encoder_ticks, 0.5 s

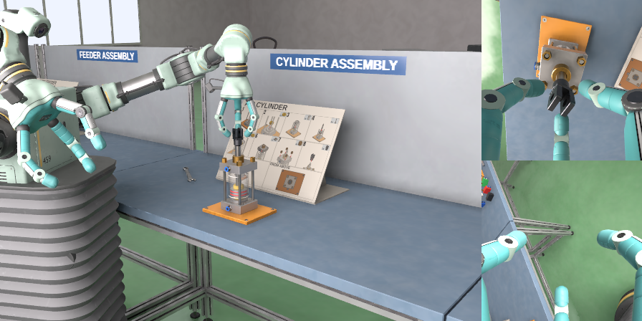R joints 151 83 -112 116 -130 109 5, 445 -481 307, 65 -11 -75, -74 13 -66, 86, tips 0 -51 147, 45 25 147, -45 25 147. L joints 110 27 -87 74 -126 134 100, 559 168 236, 0 0 -100, -17 98 0, 43, tips 0 30 146, 26 -15 146, -26 -15 147. Torso joints 252. Base. Camera 860 -1203 504, -20 95 -24, 98 21 -2
3761,2992,770,3365,571,3285,2105,86,0,-51,147,45,25,147,-45,25,147,3295,2351,1055,2890,618,3569,3189,43,0,30,146,26,-15,146,-26,-15,147,252,0,0,2048

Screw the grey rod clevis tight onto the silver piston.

3761,2992,770,3365,571,3285,2105,86,0,-51,147,45,25,147,-45,25,147,3295,2351,1055,2890,618,3571,3194,21,0,19,146,16,-9,146,-16,-9,147,252,0,0,2048
